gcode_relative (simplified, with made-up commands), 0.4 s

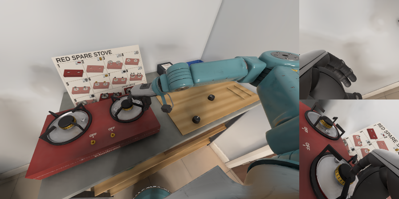R 467 -97 942, 16 14 -98, 68 71 21, 34, tips 16 12 125, 15 78 126, 6 45 63. L 544 522 1007, 0 0 -100, -95 -31 0, 22, tips 15 -28 124, 23 -65 125, 7 -65 125. Base. Head -23 46. Camera 179 -31 1276, 64 -27 -72, -39 -92 0

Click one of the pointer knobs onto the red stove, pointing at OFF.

T1 G91 G1 X0.1 Y0.1 Z23.3 A0.0 B0.0 C0.0 S39.1
T1 M100 (thumb) 0.0 -1.2 0.0
T1 M100 (index) 0.0 4.4 0.0
T1 M100 (middle) 0.0 -0.5 8.4
T2 G91 G1 X0.0 Y0.0 Z0.0 A0.0 B0.0 C0.0 S22.4
